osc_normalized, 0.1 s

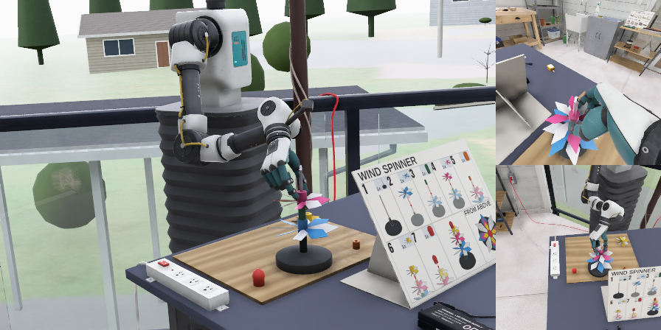R 482 -443 189, 50 0 -86, 0 -100 0, 20, tips 15 23 124, 16 71 126, 7 44 71, -10 41 62, -22 40 56. Base. Camera 1102 -1669 595, -51 83 -24, 86 51 -6

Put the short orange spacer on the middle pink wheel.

[-0.048, 0.057, 0.018, 0.001, 0.001, -0.007, 0.60, 0.000, 0.000, 0.000, 0.000, 0.000, 0.000, 0.000, -0.002, 0.006, 0.000, 0.000, 0.000, 0.000, 0.000, 0.000, 0.000, 0.000, 0.000]
